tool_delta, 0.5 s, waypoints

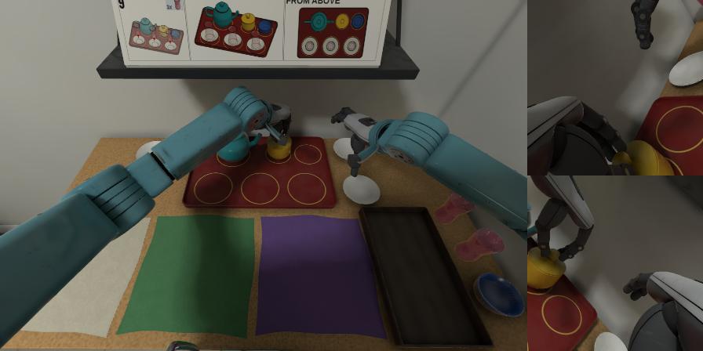R 204 419 420, -5 97 25, -16 -26 95, 96, tips 15 -31 112, 21 124 112, 5 125 113. L 47 450 496, 9 98 17, -50 19 -85, 14, tips 15 -33 124, 21 -62 125, 4 -63 125. Base. Head 0 52. Camera 532, 0 79 61, 100 0 0

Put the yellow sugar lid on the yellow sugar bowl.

R500500500t500500500i500501500m500500500 L500500500500500500506t500504500i500497500m500497500 B500500500
